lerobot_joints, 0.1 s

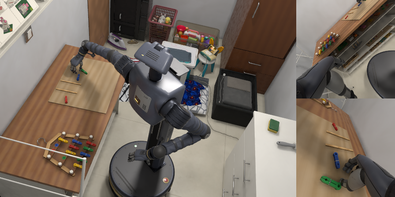R joints -35 50 63 37 94 -77 -97, 101 -758 25, 0 0 -100, 99 13 0, 24, tips 15 28 125, 21 67 125, 4 66 125, -11 48 116, -21 39 60. L joints -45 10 -2 140 35 -71 -55, 199 137 35, 0 0 -100, -50 86 0, 96, tips 15 12 123, 21 -106 124, 4 -106 125, -13 -107 122, -28 -104 102. Torso joints 732. Base. Camera 870 747 1622, -49 -46 -74, -77 63 11
{"right_j1.pos": -35.1, "right_j2.pos": 50.2, "right_j3.pos": 62.7, "right_j4.pos": 37.0, "right_j5.pos": 93.6, "right_j6.pos": -77.2, "right_j7.pos": -96.5, "right_grip.pos": 25, "right_thumb_x.pos": 14.9, "right_thumb_y.pos": 27.5, "right_thumb_z.pos": 124.6, "right_index_x.pos": 20.6, "right_index_y.pos": 66.6, "right_index_z.pos": 125.1, "right_middle_x.pos": 3.8, "right_middle_y.pos": 66.2, "right_middle_z.pos": 125.1, "right_ring_x.pos": -11.2, "right_ring_y.pos": 47.9, "right_ring_z.pos": 116.4, "right_little_x.pos": -21.2, "right_little_y.pos": 39.1, "right_little_z.pos": 59.7, "left_j1.pos": -45.4, "left_j2.pos": 10.1, "left_j3.pos": -2.1, "left_j4.pos": 139.7, "left_j5.pos": 35.3, "left_j6.pos": -70.9, "left_j7.pos": -54.9, "left_grip.pos": 100, "left_thumb_x.pos": 15.1, "left_thumb_y.pos": 12.0, "left_thumb_z.pos": 123.1, "left_index_x.pos": 21.1, "left_index_y.pos": -105.7, "left_index_z.pos": 124.2, "left_middle_x.pos": 4.0, "left_middle_y.pos": -106.2, "left_middle_z.pos": 125.3, "left_ring_x.pos": -12.5, "left_ring_y.pos": -106.9, "left_ring_z.pos": 121.5, "left_little_x.pos": -28.1, "left_little_y.pos": -104.4, "left_little_z.pos": 102.2, "t1.pos": 732.2, "forward.pos": 0.0, "left.pos": 0.0, "turn_left.pos": 0.0}

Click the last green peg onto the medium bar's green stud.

{"right_j1.pos": -36.9, "right_j2.pos": 49.5, "right_j3.pos": 64.0, "right_j4.pos": 39.6, "right_j5.pos": 93.8, "right_j6.pos": -77.6, "right_j7.pos": -95.0, "right_grip.pos": 25, "right_thumb_x.pos": 14.8, "right_thumb_y.pos": 27.1, "right_thumb_z.pos": 124.6, "right_index_x.pos": 20.6, "right_index_y.pos": 66.9, "right_index_z.pos": 124.5, "right_middle_x.pos": 4.4, "right_middle_y.pos": 66.8, "right_middle_z.pos": 124.4, "right_ring_x.pos": -11.9, "right_ring_y.pos": 48.5, "right_ring_z.pos": 117.1, "right_little_x.pos": -21.1, "right_little_y.pos": 39.0, "right_little_z.pos": 60.0, "left_j1.pos": -45.4, "left_j2.pos": 10.1, "left_j3.pos": -2.0, "left_j4.pos": 139.7, "left_j5.pos": 35.3, "left_j6.pos": -70.9, "left_j7.pos": -54.9, "left_grip.pos": 100, "left_thumb_x.pos": 15.1, "left_thumb_y.pos": 12.0, "left_thumb_z.pos": 123.1, "left_index_x.pos": 21.1, "left_index_y.pos": -105.7, "left_index_z.pos": 124.2, "left_middle_x.pos": 4.0, "left_middle_y.pos": -106.2, "left_middle_z.pos": 125.3, "left_ring_x.pos": -12.5, "left_ring_y.pos": -106.9, "left_ring_z.pos": 121.5, "left_little_x.pos": -28.1, "left_little_y.pos": -104.4, "left_little_z.pos": 102.2, "t1.pos": 732.2, "forward.pos": 0.0, "left.pos": 0.0, "turn_left.pos": 0.0}
